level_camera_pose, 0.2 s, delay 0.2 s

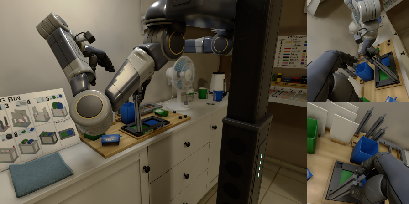R -84 248 898, -5 98 -18, -48 13 87, 20, tips 14 35 124, 22 65 127, 4 75 125, -12 76 122, -27 78 109. L -200 94 729, 14 95 28, -43 31 -84, 96, tips 15 12 123, 21 -106 124, 4 -106 125, -13 -107 122, -28 -104 102. Base. Camera 449, -1 27 96, 100 2 0
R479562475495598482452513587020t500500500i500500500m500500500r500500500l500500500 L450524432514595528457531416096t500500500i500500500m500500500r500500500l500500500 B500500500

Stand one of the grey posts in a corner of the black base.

R480563475490598484452509587005t504516495i499485495
